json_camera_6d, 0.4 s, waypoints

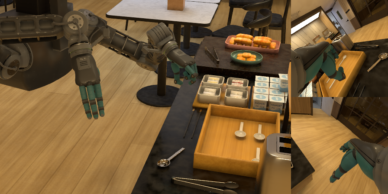R -133 17 1303, 15 87 46, 18 44 -88, 96, tips 15 -12 123, 21 106 124, 4 106 125, -13 107 122. L 149 -40 1687, 24 95 18, -60 0 80, 22, tips 17 -20 107, 17 -70 108, 6 -44 74, -10 -40 66. Base. Camera 903, 2 -90 -43
{"right": {"position": [-0.133, 0.017, 1.303], "rotation": [0.973, -0.211, 0.092, 0.178, 0.436, -0.882], "gripper": 0.096, "thumb": [0.015, -0.012, 0.123], "index": [0.021, 0.106, 0.124], "middle": [0.004, 0.106, 0.125], "ring": [-0.013, 0.107, 0.122]}, "left": {"position": [0.149, -0.040, 1.687], "rotation": [-0.760, 0.304, -0.574, -0.603, -0.001, 0.798], "gripper": 0.022, "thumb": [0.017, -0.020, 0.107], "index": [0.017, -0.070, 0.108], "middle": [0.006, -0.044, 0.074], "ring": [-0.010, -0.040, 0.066]}, "base": [0.000, 0.000, 0.000]}

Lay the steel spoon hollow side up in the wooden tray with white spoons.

{"right": {"position": [-0.133, 0.017, 1.303], "rotation": [0.973, -0.211, 0.092, 0.178, 0.436, -0.882], "gripper": 0.096, "thumb": [0.015, -0.012, 0.123], "index": [0.021, 0.106, 0.124], "middle": [0.004, 0.106, 0.125], "ring": [-0.013, 0.107, 0.122]}, "left": {"position": [0.133, 0.006, 1.654], "rotation": [-0.711, 0.410, -0.571, -0.601, 0.067, 0.796], "gripper": 0.018, "thumb": [0.017, -0.024, 0.106], "index": [0.017, -0.068, 0.108], "middle": [0.006, -0.044, 0.074], "ring": [-0.010, -0.040, 0.066]}, "base": [0.000, 0.000, 0.000]}
